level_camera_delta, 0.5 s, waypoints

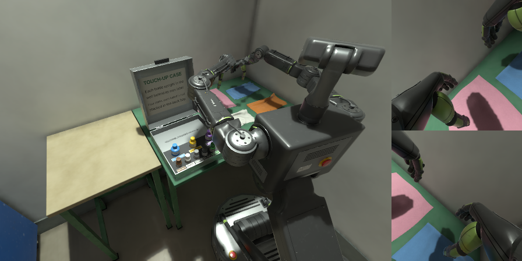R 275 572 1169, -10 99 11, -63 -15 77, 81, tips 15 -1 125, 21 94 126, 4 94 125, -12 95 122, -28 96 107. L 119 569 1063, -12 99 11, 35 14 -93, 81, tips 15 1 124, 21 -94 126, 4 -95 125, -12 -95 122, -28 -96 106. Base. Camera 1497, 0 68 73, 100 1 0

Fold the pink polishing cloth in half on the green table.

R500501501500500500500t500500500i500500500m500500500r500500500l500500500 L501502501500500500501i500500500m500500500r500500500l500500500 B466480598
